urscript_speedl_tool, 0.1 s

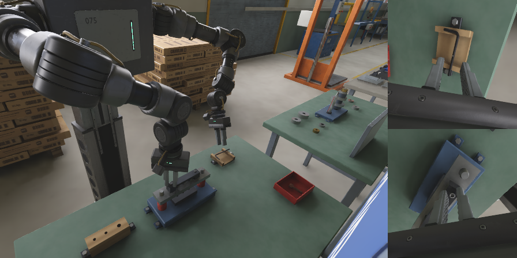R -42 538 487, 0 100 0, -100 0 8, 16. L 169 607 806, 18 86 -48, -49 50 71, 30. Base. Camera 670, 3 55 83, 100 -6 0

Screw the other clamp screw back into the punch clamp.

speedl(in_tool([0.000, 0.000, 0.000, 0.00, 0.00, -2.15]), a=5) # right
rq_move(218) # right
speedl(in_tool([0.000, 0.000, 0.000, 0.00, 0.00, 0.00]), a=5) # left
rq_move(186) # left
set_base([0.000, 0.000, 0.00])
